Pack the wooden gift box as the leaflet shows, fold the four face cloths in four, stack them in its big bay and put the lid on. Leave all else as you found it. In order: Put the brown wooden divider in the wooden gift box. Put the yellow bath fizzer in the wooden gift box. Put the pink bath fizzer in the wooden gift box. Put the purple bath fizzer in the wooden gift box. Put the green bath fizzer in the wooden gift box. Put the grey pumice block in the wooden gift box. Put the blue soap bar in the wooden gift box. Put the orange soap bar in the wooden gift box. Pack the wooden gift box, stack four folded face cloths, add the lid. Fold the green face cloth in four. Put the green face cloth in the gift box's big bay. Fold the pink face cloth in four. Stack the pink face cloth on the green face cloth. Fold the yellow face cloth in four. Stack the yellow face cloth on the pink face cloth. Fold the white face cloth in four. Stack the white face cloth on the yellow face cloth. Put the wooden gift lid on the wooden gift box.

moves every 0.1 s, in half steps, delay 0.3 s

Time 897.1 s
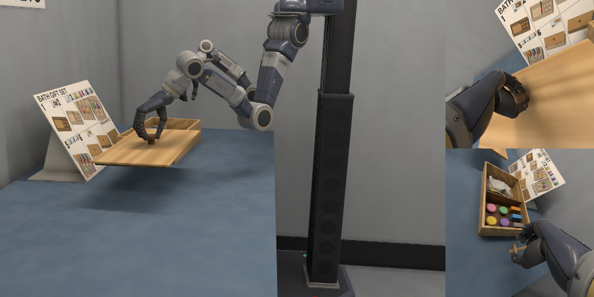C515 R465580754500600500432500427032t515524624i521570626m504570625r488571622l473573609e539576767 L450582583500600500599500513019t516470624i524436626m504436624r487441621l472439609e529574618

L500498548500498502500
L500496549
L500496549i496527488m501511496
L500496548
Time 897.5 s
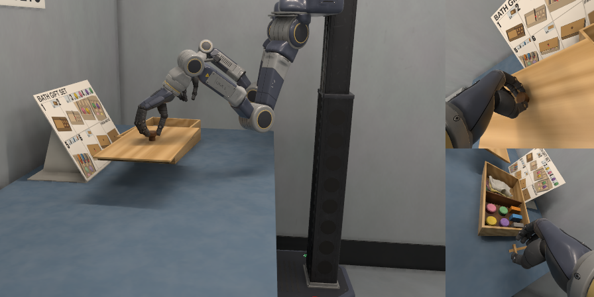C515 R465580754500600500432500427032t515524624i521570626m504570625r488571622l473573609e539576767 L449581592500600499599501513019t517470624i524435626m504436624r487441621l472439609e530576622

L500498548500498500500
L500496548
L500496548t503463482i500527489m501509496
L500498548500498500500
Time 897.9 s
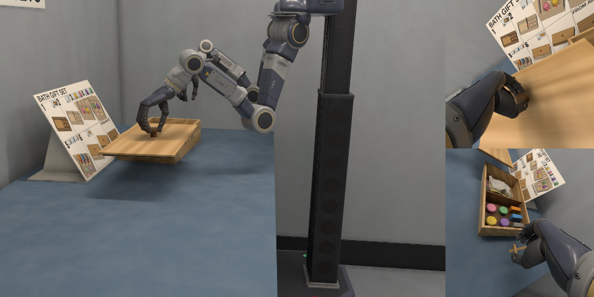C515 R465580754500600500432500427032t515524624i521570626m504570625r488571622l473573609e539576767 L449581604499600499599501514020t518470624i520435626m504436624r487441621l472439609e532578626

L500498548t497463483i502526489m501507497
L500496548500500502500
L500496549500500502500t494464483
L500496549t495465483i497528488m501509496
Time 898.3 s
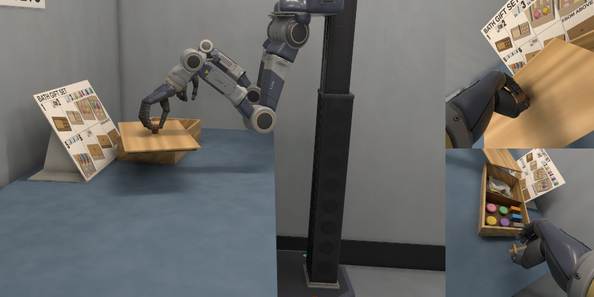C515 R465580754500600500432500427032t515524624i521570626m504570625r488571622l473573609e539576767 L448581613499600499599501515019t522470624i516435625m504438624r487441621l472439609e533578629

L500496548m501513495
L500496548500498502500t504466485m501517493
L500498548t503472487i498512495m501521491r501506498l500503500
L500504548500498500500t508477488m499505499l500504500
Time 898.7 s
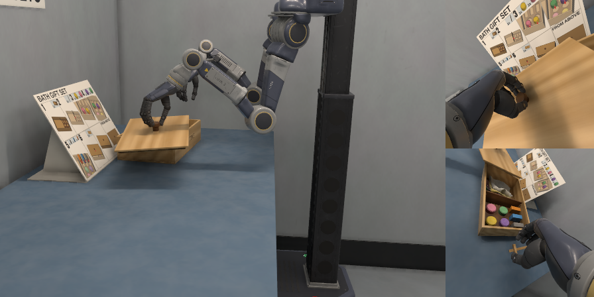C515 R465580754500600500432500427032t515524624i521570626m504570625r488571622l473573609e539576767 L448581624498600499599502516018t515468624i525437625m504433626r487441621l472439609e534579631

L500504548t504510506i501492505m499497504r500502500
L501504544t504508505i502496503m499499503r500502501l500506500
L501502527t504505505i502498503m500502502r500502501
Lt501499502i501503501m500504501r500504501
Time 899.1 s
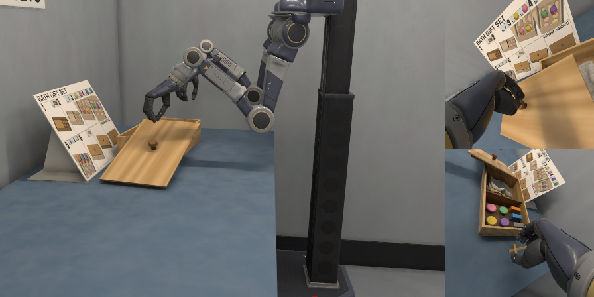C515 R465580754500600500432500427032t515524624i521570626m504570625r488571622l473573609e539576767 L447580634497600498599503517000t511453619i519448622m505444622r488445620l472441609e534579633

Li500505500m500505500r500503500
Lm500505500
Lt500502501i501498501m500501500
Lt500517503i501484503m499488503r501507494l502502498
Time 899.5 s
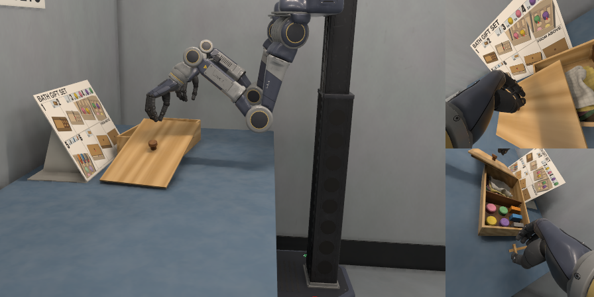C515 R465580754500600500432500427032t515524624i521570626m504570625r488571622l473573609e539576767 L447580640498600498598503517000t515459625i521445626m504445626r488447622l472447609e533579634

Lt499534502i502461502m500471504r503517476l507512489
Lt501542500i502458499m502454501r503515457l510518469
Lt502533497i501470497m503458497r501504455l505511458
Lt501524495i500485496r499496473l500501465
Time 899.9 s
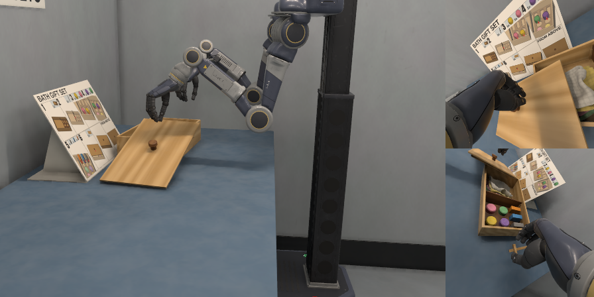C515 R465580754500600500432500427032t515524624i521570626m504570625r488571622l473573609e539576767 L447580640498600498598503517003t515462626i522442627m504446626r488450620l473448609e533579634

Li500490497m501489497r499496491l499496481
Ll499498494
Lt500496500i501498499m500502499r500498497l500499497
L501502494502502500500t500486501i500511500m500511499
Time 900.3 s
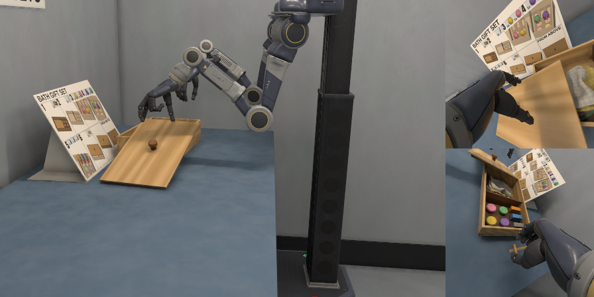C515 R465580754500600500432500427032t515524624i521570626m504570625r488571622l473573609e539576767 L447580640498600498598503517091t516505625i523401626m506397627r490462570l480463567e533579634

L502504486504504499500t500484501i500513501m500512500l500500499
L500506475509504498500t500486500i500512500m500513500
L498506468513506499500t500494500i500510500m500512500
L498506467515508500500t500495500i500504500m500505500
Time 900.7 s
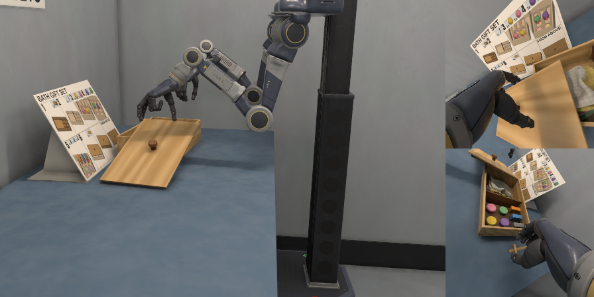C515 R465580754500600500432500427032t515524624i521570626m504570625r488571622l473573609e539576767 L447581640498600499599503516091t515505624i524400626m506398625r490460567l479461560e533579634

L498506467515510500500i500504500m500505500
L499508465513510497500t500494500i501500500m500501500r500500499
L499508465513508497500t500499500i500501500r500500499
L499508465513508499500i500501500m500502500r500499500
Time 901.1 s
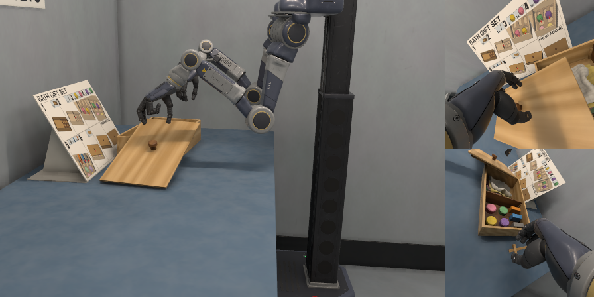C515 R465580754500600500432500427032t515524624i521570626m504570625r488571622l473573609e539576767 L446582634499600507599500512064t515493624i523414626m506413625r490460566l479461559e533579633

L499508465513510499500r500500501
L497508464515508498500m500501500
L496508466515508498500
L498508467513508499500
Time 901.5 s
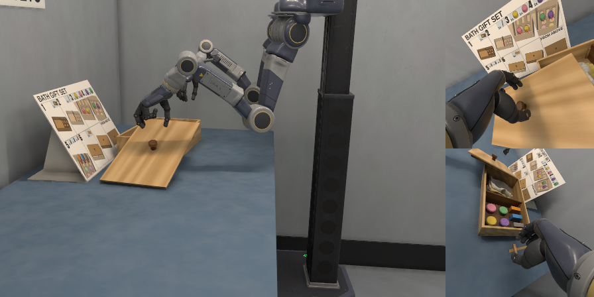C515 R465580754500600500432500427032t515524624i521570626m504570625r488571622l473573609e539576767 L445583627501598517600498505060t515489624i524415626m506414625r490460566l479461559e532578630

L500508467513508499500t500497500i500502500m500502500
L500510477511506499500i500501500r500500499
L501516490506504500500t500486499i500506500m500507499r500500498l500500499
L502518499t500499500i500501500m500501500r500500499l501500500
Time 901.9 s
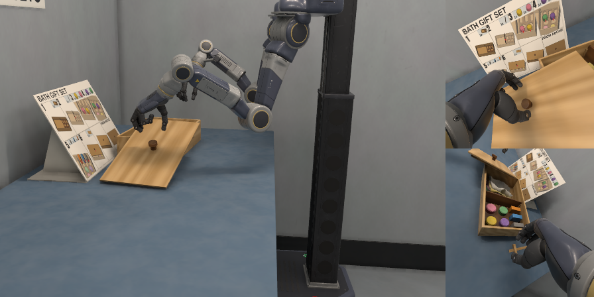C515 R465580754500600500432500427032t515524624i521570626m504570625r488571622l473573609e539576767 L445585620504596528600496498060t515490624i524415626m506415625r490460567l479461559e529576626

L503520503t500489499i500507499m500506499r500500499l500500499
L504520507t500505501i500501500m500499501r500500501l500500501
L504520507
L503516505i500498500
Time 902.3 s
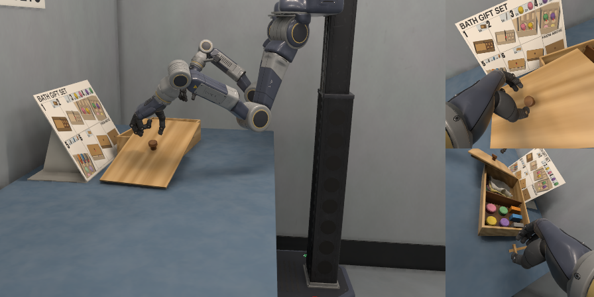C515 R465580754500600500432500427032t515524624i521570626m504570625r488571622l473573609e539576767 L444588617506594533600496494047t515481624i524419626m506420625r490460565l479461559e528576625

L503512505t500503500
L503508503i500499500
hold
hold
